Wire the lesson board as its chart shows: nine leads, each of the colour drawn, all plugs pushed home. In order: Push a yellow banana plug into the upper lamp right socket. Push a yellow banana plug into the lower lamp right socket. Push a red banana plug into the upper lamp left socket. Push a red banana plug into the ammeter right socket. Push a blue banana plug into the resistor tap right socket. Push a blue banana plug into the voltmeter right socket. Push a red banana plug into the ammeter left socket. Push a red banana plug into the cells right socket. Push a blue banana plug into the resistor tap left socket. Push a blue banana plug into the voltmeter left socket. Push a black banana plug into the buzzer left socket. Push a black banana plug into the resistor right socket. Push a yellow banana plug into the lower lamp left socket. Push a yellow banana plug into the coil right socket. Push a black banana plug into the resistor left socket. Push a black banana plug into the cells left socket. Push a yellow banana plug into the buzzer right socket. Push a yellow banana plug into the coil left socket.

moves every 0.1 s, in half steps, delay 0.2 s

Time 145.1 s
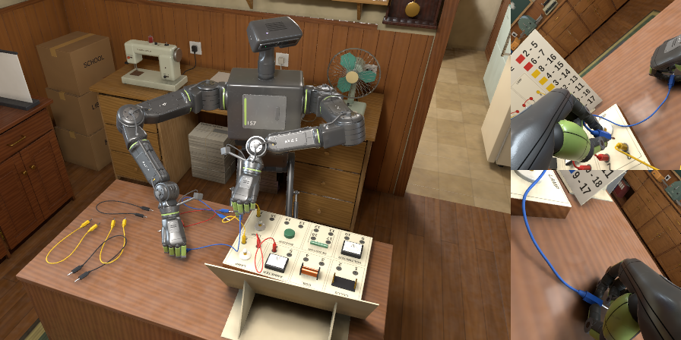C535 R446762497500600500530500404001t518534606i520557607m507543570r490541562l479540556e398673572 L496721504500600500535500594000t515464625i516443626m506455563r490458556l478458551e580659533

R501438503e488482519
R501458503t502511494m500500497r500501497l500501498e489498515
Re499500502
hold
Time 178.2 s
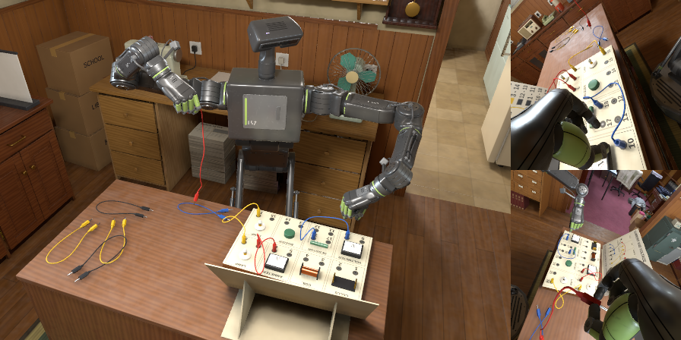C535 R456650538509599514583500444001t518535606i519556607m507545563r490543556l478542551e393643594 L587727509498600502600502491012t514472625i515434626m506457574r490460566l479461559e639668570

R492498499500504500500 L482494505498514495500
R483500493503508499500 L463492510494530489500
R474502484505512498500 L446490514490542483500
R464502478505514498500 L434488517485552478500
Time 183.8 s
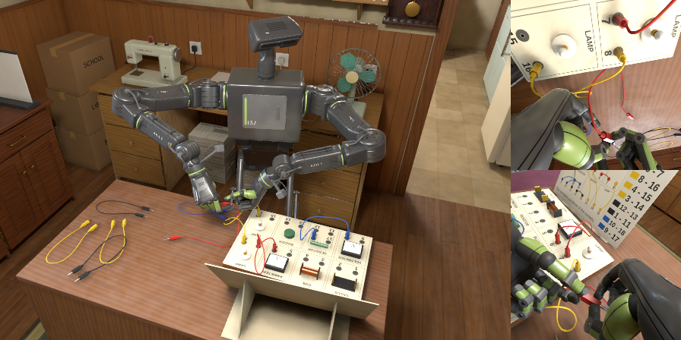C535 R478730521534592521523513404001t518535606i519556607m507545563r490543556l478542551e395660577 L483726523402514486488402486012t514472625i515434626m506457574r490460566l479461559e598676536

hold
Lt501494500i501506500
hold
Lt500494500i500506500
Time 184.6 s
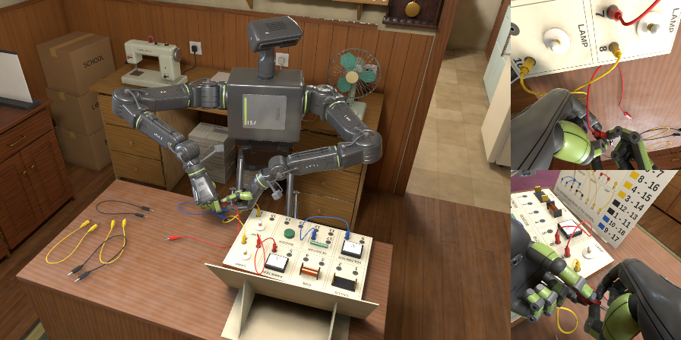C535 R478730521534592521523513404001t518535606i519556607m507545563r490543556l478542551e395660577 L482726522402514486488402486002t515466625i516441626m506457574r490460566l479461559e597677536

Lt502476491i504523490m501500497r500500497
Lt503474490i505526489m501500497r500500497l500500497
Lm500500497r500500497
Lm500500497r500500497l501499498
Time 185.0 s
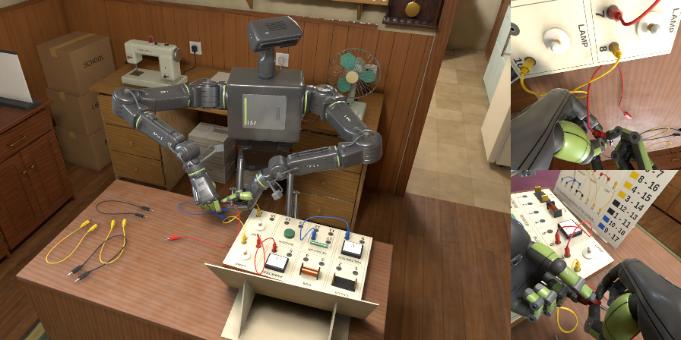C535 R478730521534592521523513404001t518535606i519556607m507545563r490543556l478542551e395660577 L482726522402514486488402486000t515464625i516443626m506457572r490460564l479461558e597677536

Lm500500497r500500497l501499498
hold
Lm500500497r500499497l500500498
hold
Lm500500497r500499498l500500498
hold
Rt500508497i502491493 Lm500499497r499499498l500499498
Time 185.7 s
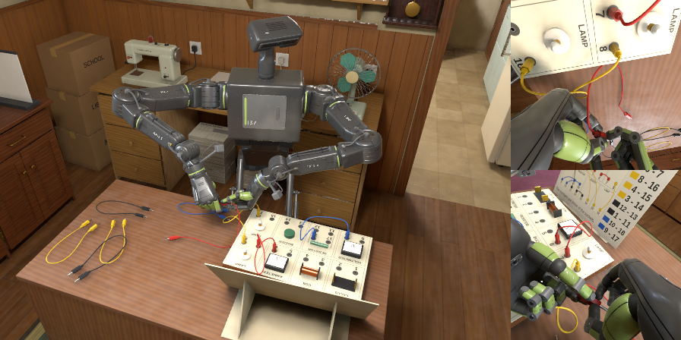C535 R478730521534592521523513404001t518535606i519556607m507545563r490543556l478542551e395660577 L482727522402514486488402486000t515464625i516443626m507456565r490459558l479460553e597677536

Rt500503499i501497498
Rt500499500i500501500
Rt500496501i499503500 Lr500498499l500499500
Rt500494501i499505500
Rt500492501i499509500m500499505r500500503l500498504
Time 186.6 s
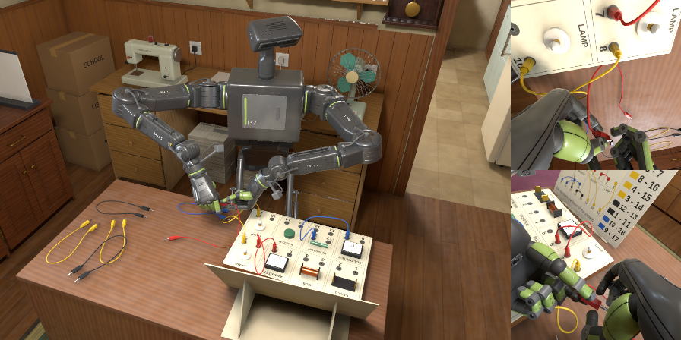C535 R478730521534592521523513404013t518527606i517566607m507543570r490541561l478540555e395660577 L482726522402514486488402486000t515464625i516443626m507455563r490457555l478458551e597677536

R497498501i500500501m500500503r500500502l500500502e503494499
R477492497r500500502
R456486492497500501500t499500500l501500501 L506498502
R431496488495500507500r500499501l501500501 L520494504501494498500
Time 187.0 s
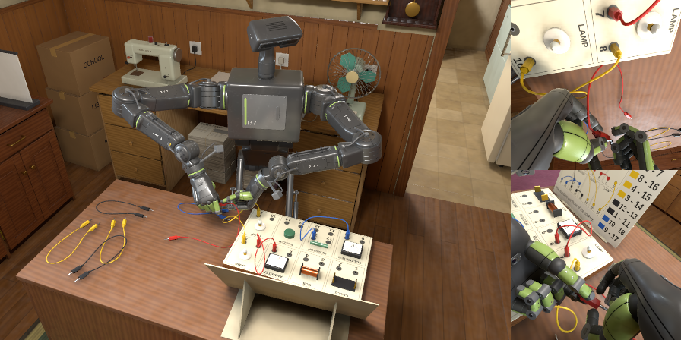C535 R476729521534592521523513404012t518528606i517567608m506543574r490541565l478540558e395660579 L482726522402514486488402486000t515464625i516443626m507455563r490457555l478458551e597677536

R415508485492500514500 L533490505502488494500
R405514483488500523500l500499501e481504538 L523490501506472485500
R400518480484500528500e481514540 L508492497511456479500
R396526479483500530500e482526536 L496490494516446474500
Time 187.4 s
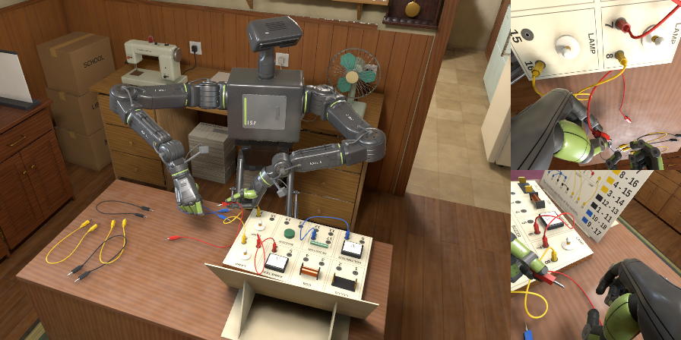C535 R457731517524596515522509403012t517528606i517567608m506543574r490540566l479540559e390661588 L487726522405520475484403482000t515464625i516443626m507455563r490457555l478458551e600674537

R400540480483500530500 L492488492516442472500
R419558485487500525500 L493490491518438473500
R443572491490500518500 L494490489522438475500e418464488
R469566495493500510500 L494490489525438478500
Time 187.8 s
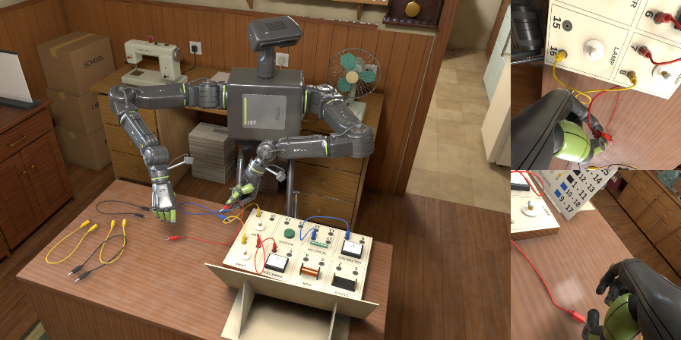C535 R435740512505600503521502402012t517528606i517567608m506543574r490540566l478539559e387667594 L487725519430542443478410462000t515464625i516443626m507455563r490457555l478458551e585668533

R489548500e503514488 L494488489528438481500
R499522502e504502491 L495488487529438484500
R504506502 L495490482530438487500
R504498502499500502500 L494492484532440492500
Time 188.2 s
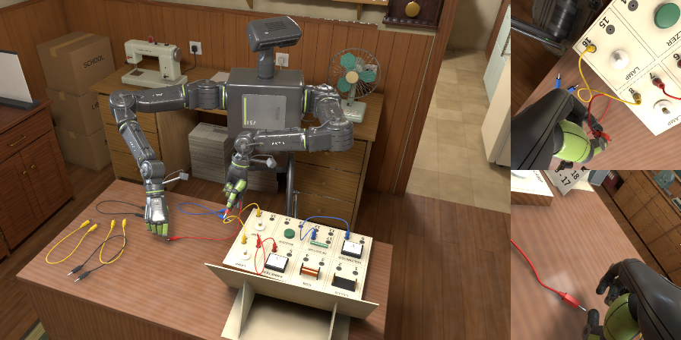C535 R430752511500600500521500402012t517528606i517567608m506543574r490540566l478539559e387670592 L486724515469564429490424436000t515464625i516443626m507455563r490457555l478458551e569663532

L495490482532440496500
L495492481530440500500
L498494480531440505500
L498492480531440509500
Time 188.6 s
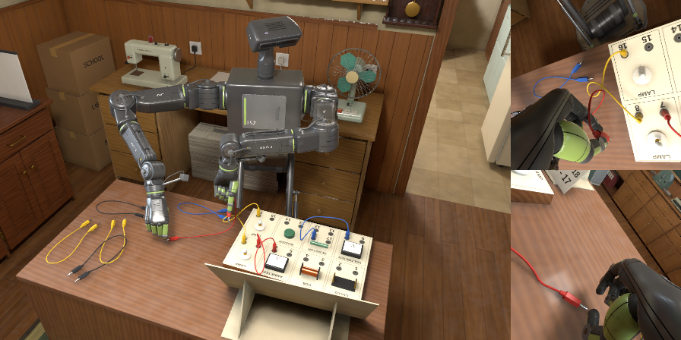C535 R430752511500600500521500402012t517528606i517567608m506543574r490540566l478539559e387670592 L486723511503581441521442421000t515464625i516443626m507455563r490457555l478458551e559665532

R503498503 L501492478530440511500e491510500
L501494478529440515500
L501492478524440519500
L502492479523440523500
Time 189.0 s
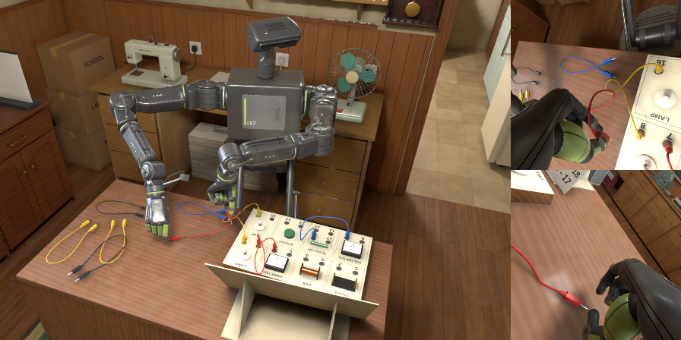C535 R431752511500600500521500402012t517528606i517567608m506543574r490540566l478539559e387670592 L486722507517593468561464429000t515464625i516443626m507455563r490457555l478458551e558669532

L505494478522440525500
L506494481520444524500
L507496483516448522500e547514497
Re502496494 L505496489514458519500
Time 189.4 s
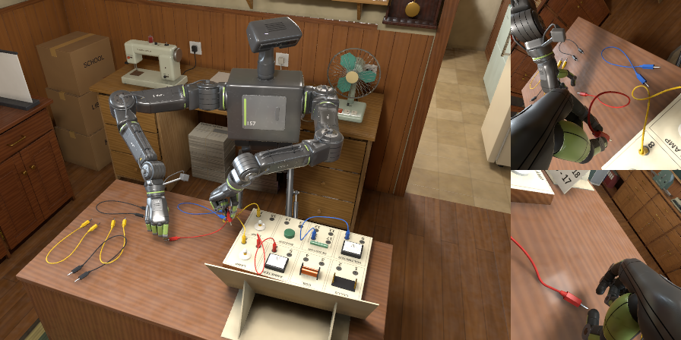C535 R431752511500600500521500402012t517528606i517567608m506543574r490540566l478539559e387670592 L486721503509599491591488460000t515464625i516443626m507455563r490457555l478458551e567674531

L503496493509470515500
L502496496505484509500
hold
hold
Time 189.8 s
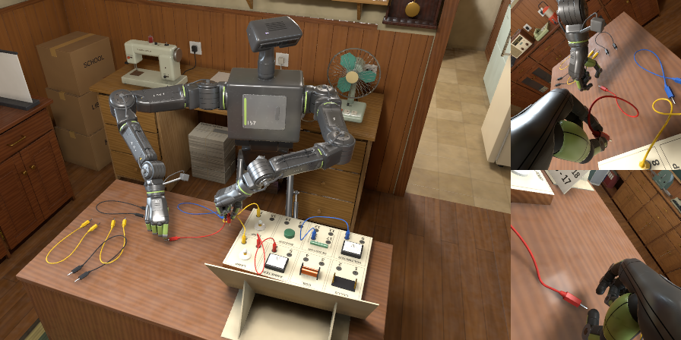C535 R431752511500600500521500402012t517528606i517567608m506543574r490540566l478539559e387670592 L486721501500600500598500482000t515464625i516443626m507455563r490457555l478458551e574675531

hold
hold
hold
R504496500
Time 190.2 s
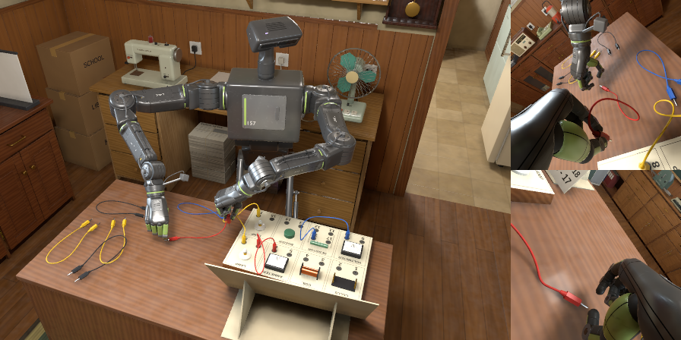C535 R430752511500600500521500402012t517528606i517567608m506543574r490540566l478539559e387670592 L486721501499600500598501482000t515464625i516443626m507455563r490457555l478458551e574675531

hold
hold
hold
R514518502500496500500
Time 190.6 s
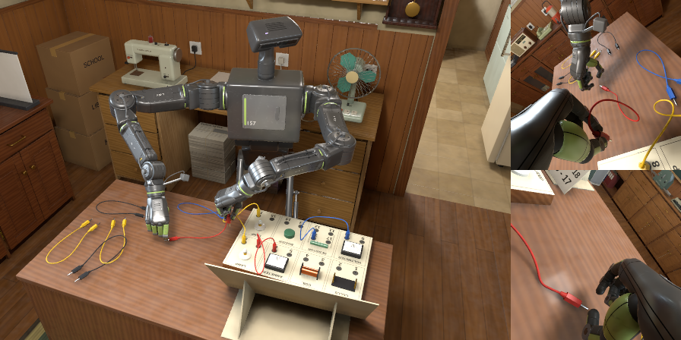C535 R431752511500600500521500402012t517528606i517567608m506543574r490540566l478539559e387670592 L486721501499600500598500482000t515464625i516443626m507455563r490457555l478458551e574675531

R525540502498492499500
R521544502498494499500
R510536502t500505500i500495500
R503524503
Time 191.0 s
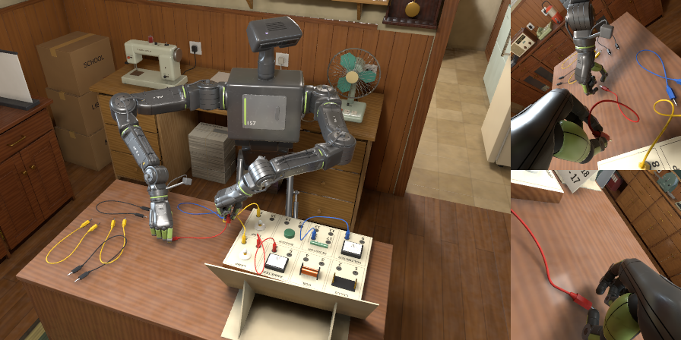C535 R434759511500600500525500403012t517528606i517567608m506543574r490540566l478539559e389673588 L486721501500600500598500482000t515464625i516443626m507455563r490457555l478458551e574675531

R501512503i501494500
Ri501495500
R500504504502500501500i500495500
Ri499500500
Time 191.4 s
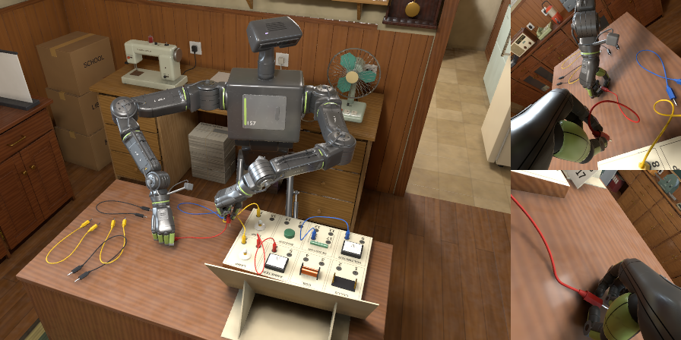C535 R435762510500600499525499403004t517533606i518560608m506543574r490540566l478539559e389675587 L486721501499600500598500482000t515464625i516443626m507455563r490457555l478458551e574675531

Rt501502498i501497498m500500499r500500499l501500499
R500502504t501507496i501493496m500500497r500500497l501500497
Rt502510495i502489495
Rm500500497r500500497l501500497
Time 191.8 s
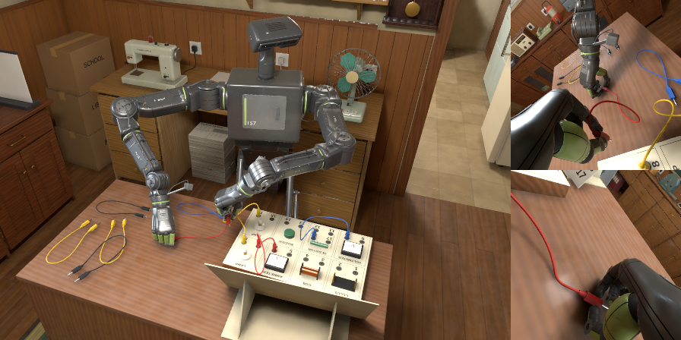C535 R435762511500600500525499403002t517534605i519558606m507543573r490540565l479539558e389674587 L486721501500600500598500482000t515464625i516443626m507455563r490457555l478458551e574675531

R501496503t501510496i502489496m500500497r500500497
R500480504t501511496m500500497l501501498
R501458503t501511495m500500497r500500497l500500498
R504440502t501512494i502488494m500500497l500500498e489486519
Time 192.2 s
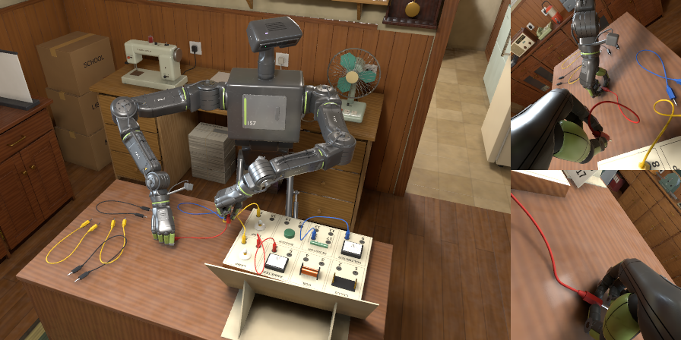C535 R434761511500600500525500403001t518534606i519557607m507543569r490540561l479539555e389674588 L486721501500600500598500482000t515464625i516443626m507455563r490457555l478458551e574675531

R504436502m500500497r500501497l500500498
R503460503
R502484501t502512494i502488493m500501497l500501499
hold
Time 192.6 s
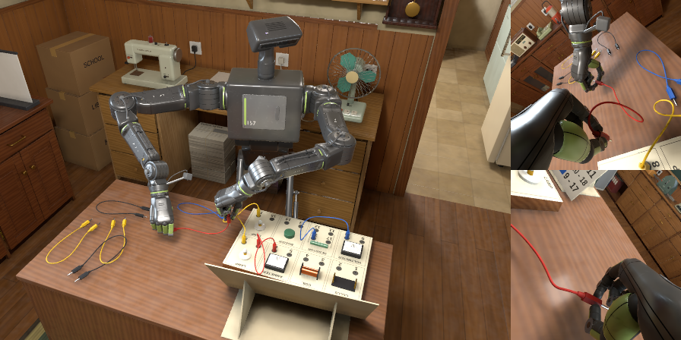C535 R434750511500600500525500403000t517535606i519557608m507543565r490540558l479540553e387671592 L486721501499600500598500482000t515464625i516443626m507455563r490457555l478458551e574675531

R502498501r500501499l500501499
hold
hold
Rm500501499r499501499l500501499
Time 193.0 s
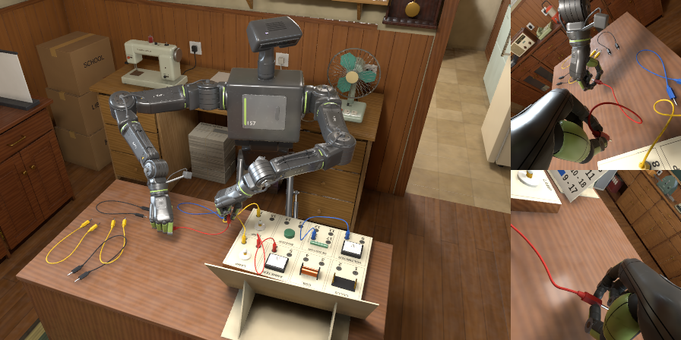C535 R434750511500600500525500403001t517534606i519557608m507544563r490541557l478541552e387671592 L486721501500600500598500482000t515464625i516443626m507455563r490457555l478458551e574675531

R501498503
hold
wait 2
R520476500499504497500 L528498497500486500500
R540454498499510493500 L555498489500472500500
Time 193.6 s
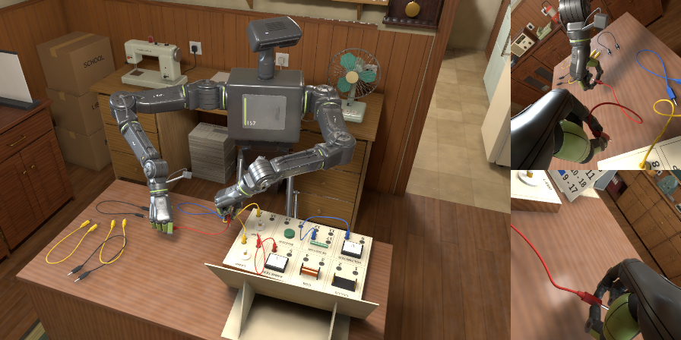C535 R434750511500600500525500403001t517534606i519557608m507545562r490542556l478542551e387671592 L486721501500600500598500482000t515464625i516443626m507455563r490457555l478458551e574675531

R559434495498516490500 L581498483500462500500
R572426494497520488500 L596498481500454500500
R586430492496524485500 L603498479500448500500
R595446491494526484500e526486446 L605502478500446500500
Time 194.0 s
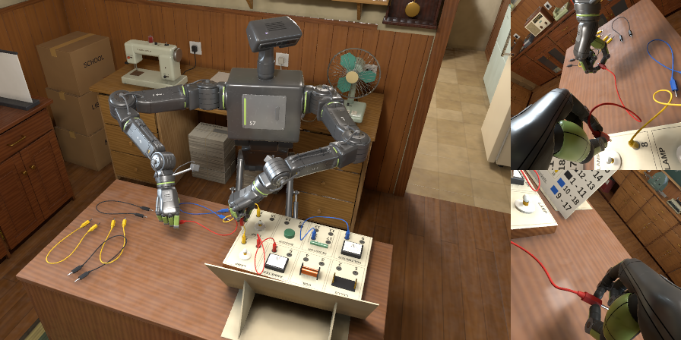C535 R446737510507600498514497401001t517535606i519557608m507545562r490542556l478542551e388669589 L502721497500600500599500510000t515464625i516443626m507455563r490457555l478458551e592674534

R602470490492528483500 L606504476500446500500
R608488488491530481500 L604510477501448498500
R611498490491532481500 L591520481501456498500
R612502492488532482500e573526407 L572532485500464500500e543498527
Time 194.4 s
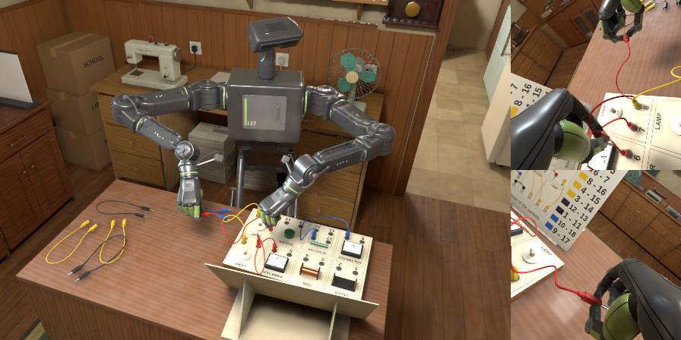C535 R469730507519598490492491401001t517535606i519557608m507545562r490542556l478542551e396669575 L525723492500600500587500549000t515464625i516443626m507455563r490457555l478458551e611672542

R608496492487530484500e583524414 L543548492500478500500e519498512
R597490492487528485500e585524424 L516558498500492500500e503522503
R577490494490522487500e575520443 L504554502
R554490497493516491500 L501538503
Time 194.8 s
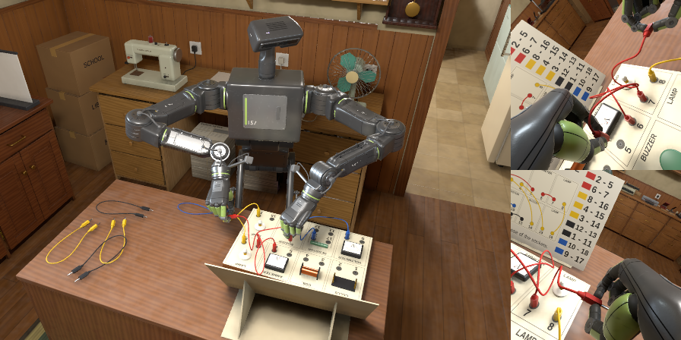C535 R492729504527593476468485406001t517535606i519557608m507545562r490542556l478542551e413674556 L535733490499600500577500564000t515464625i516443626m507455563r490457555l478458551e617673546

R526492500 L498516504498500499500
R507498503
L497498503
hold
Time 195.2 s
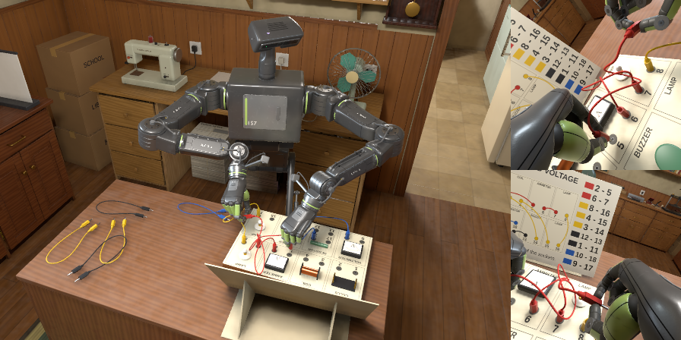C535 R500728504529591471461484409001t517535606i519557608m507545562r490542556l478542551e421676551 L536738490500600500577500564000t514464625i516443626m507455563r490457555l478458551e617676546

hold
hold
R497498501t502511495i503488492r500501500
R496498500 L497498503
hold
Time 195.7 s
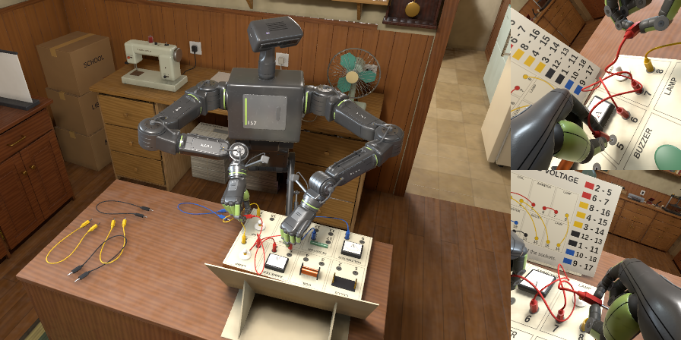C535 R500728504529591471461484409001t517535606i518557608m507545562r490542556l478542551e421676551 L535738490500600500577500564000t514464625i516443626m507455563r490457555l478458551e617676546

hold
hold
L502500501498498504500
L504504502499498508500
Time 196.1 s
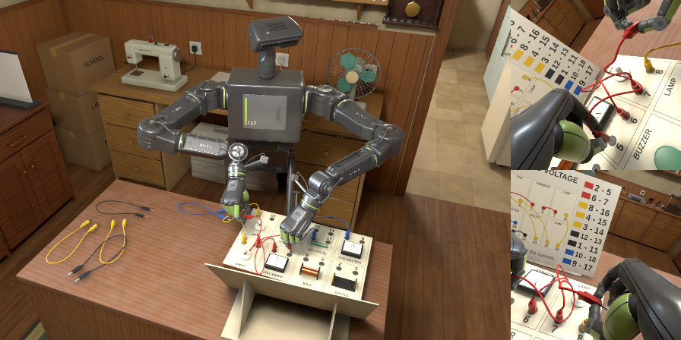C535 R500728503529591471461484409002t517534606i518556608m507545562r490543556l478542551e420676552 L535739490500600500577500564000t514464625i516443626m507455563r490457555l478458551e617676546

L502506501
L501506498
L499504497
L498504499
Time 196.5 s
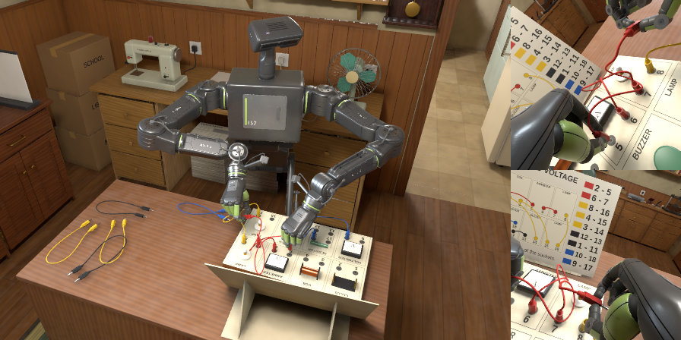C535 R500728503529591471461484409002t517534606i518556608m507545562r490543556l478542551e420676552 L535740489496600499576504564000t514464625i516443626m507455563r490457555l478458551e618678547

L497506501
L499508502
hold
hold
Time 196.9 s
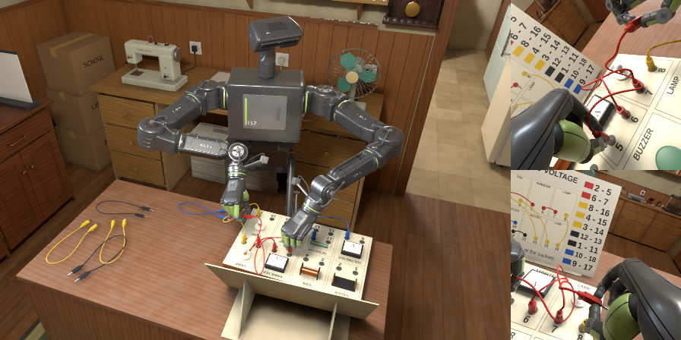C535 R500728503529591471461484409002t517534606i519556608m507545562r490543556l478542551e420676552 L535742489496600499576503564000t514464625i516443626m507455563r490457555l478458551e617679546

hold
L499506502t503474489i505526488
L499514502
L500518504
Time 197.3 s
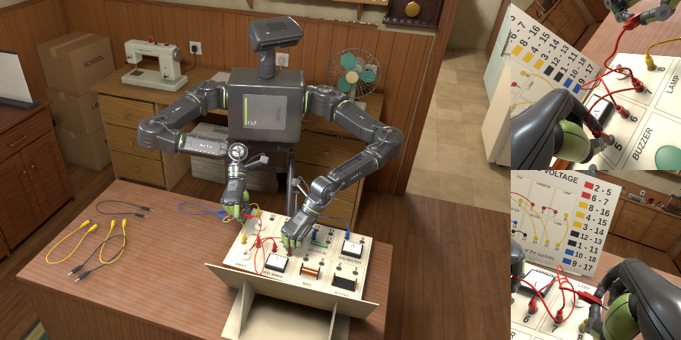C535 R500728504529591471461484409002t517534606i519556608m507545562r490543556l478542551e420676552 L535742489496600499576504564000t514464625i516443626m507455563r490457555l478458551e617679546

L500520504
L501518503
L502522505
L502526505
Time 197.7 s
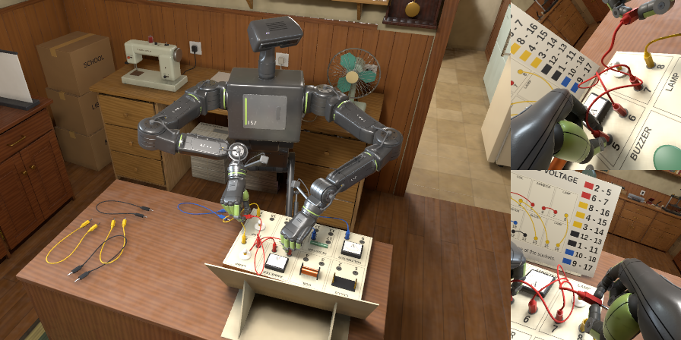C535 R500728504529591471461484409002t517534606i519556608m507545562r490543556l478542551e420676552 L535744489496600499576504564000t514464624i516443626m507455563r490457555l478458551e617681546

L503528503
L503524503
hold
hold
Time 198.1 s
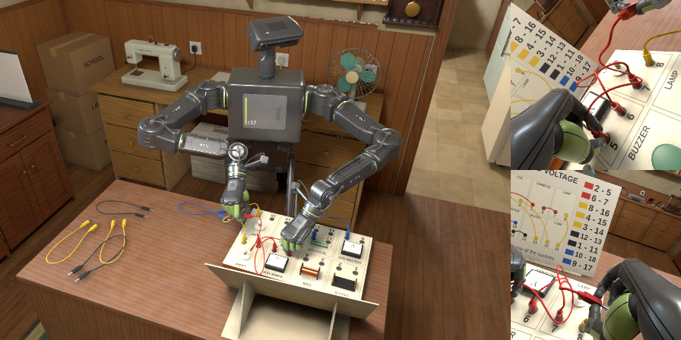C535 R500728504529591471461484409002t517534606i519556608m507545562r490543556l478542551e420676552 L535746489495600498576505564000t513464624i516444626m507455563r490457555l478458551e617681546

hold
L501510503
L501500503t503480493i503520492
L502498501t501493498i501507498
L502496501t500501500i500499500
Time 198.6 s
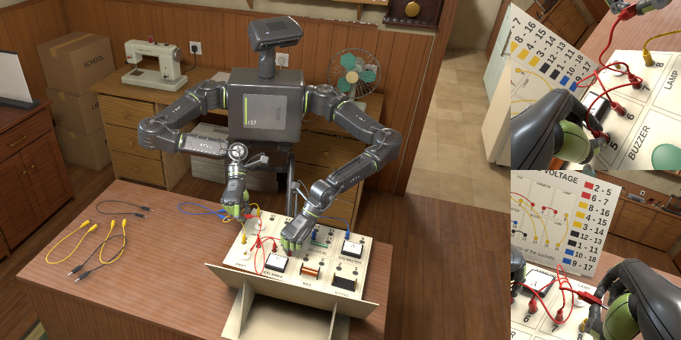C535 R500728503529591471461484409002t517534606i519556608m507545562r490543556l478542551e420676552 L535746489496600499576504564000t513464624i516444626m507455563r490457555l478458551e617681546

L501496503t500503500i500497500
Ri503487491 Lt500504500i500496500
Lt501508500i499492499m500499503r500502504l501502503
L499492502t501504500i499494499m500500504l500501503
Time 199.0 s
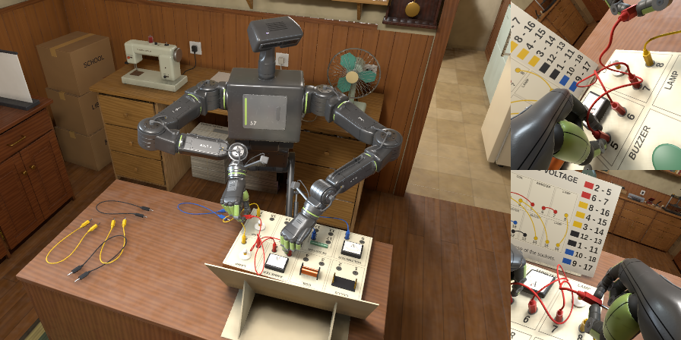C535 R500728503529591471461484409002t517534606i519556608m507545562r490543556l478542551e420676552 L535745489496600499576503564005t513468625i516440626m507455563r490457555l478458551e617681546

L499466502t501502500m500503506r500502506l501502505
L499436502m500501506l500501503e504468500
L497412503503492497500t501500500m500499504r500500504l500500503e498452495
L491406505509480493500m499499504r500500502l500500502e487446490
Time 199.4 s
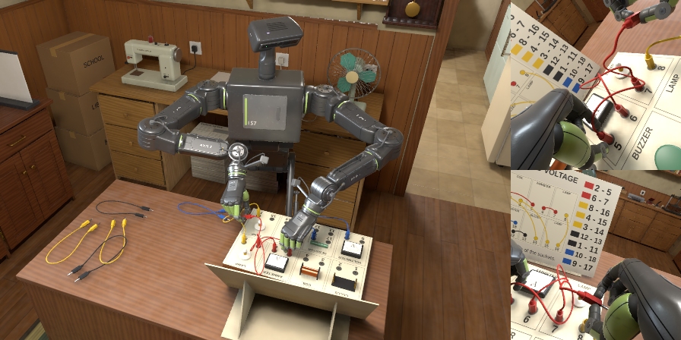C535 R500728503529591471461484409002t517534606i519556608m507545562r490543556l478542551e420676552 L535738489496600499576504564012t514472625i515434625m507457569r490459562l478460556e618678547

L484434506518462488500r500500502
L482466507525448483500r500500502l501500501
L482484507530440480500m500500501l501500501
L482482505531438483500m500500501
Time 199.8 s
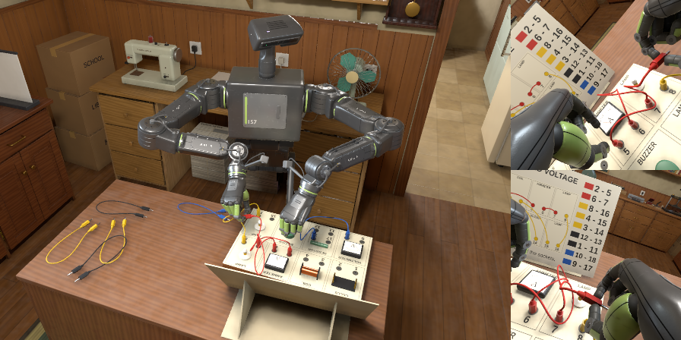C535 R500728504529591471461484409002t517534606i519556608m507545562r490543556l478542551e421676552 L533725490503599512556488582012t515472625i515434625m506456573r490459565l478460558e612667542

L483484508533440488500r500501501l500501501e437474475
L485484509534440493500e442480479
L486484507534440497500e449492482
L488484508533440499500e458498486
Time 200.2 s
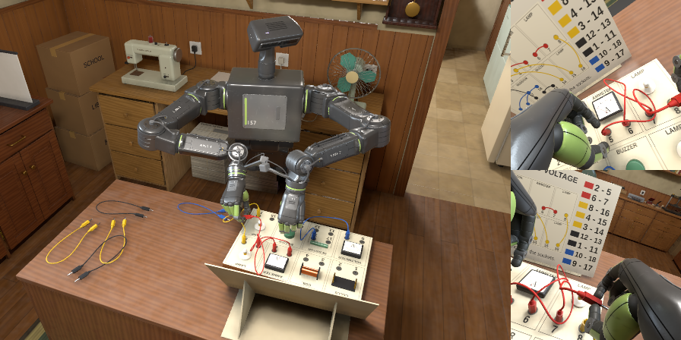C535 R499728504529591471461484409002t517534606i519556608m507545562r490543556l478542551e420676552 L530721492500592538512462592012t515472625i515434625m506457574r490460566l479461559e599662537

L490486509533440504500e471500492
L489486510533440510500
L491486511531440514500
L493486512530440515500
